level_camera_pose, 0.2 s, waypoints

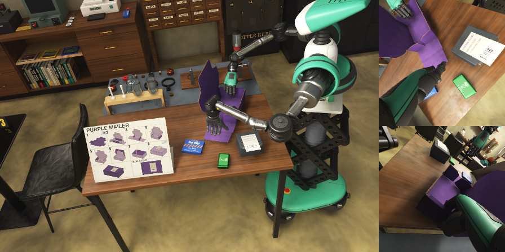R 135 1220 1603, 1 100 1, -30 1 -95, 8, tips 16 39 123, 21 62 125, 4 62 124, -13 61 121, -27 60 109. L -2 1121 1114, -14 86 -48, -15 -50 -85, 0, tips 64 -96 80, 23 -81 105, 5 -84 111, -13 -79 106, -32 -69 91. Base. Camera 2069, -8 67 73, 99 12 0
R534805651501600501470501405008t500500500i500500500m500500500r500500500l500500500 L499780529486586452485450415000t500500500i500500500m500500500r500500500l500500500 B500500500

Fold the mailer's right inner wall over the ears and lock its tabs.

R534805651501600500470501405000t501518493i500484494m500492496r500498499 Li500500501m500499500r499499501
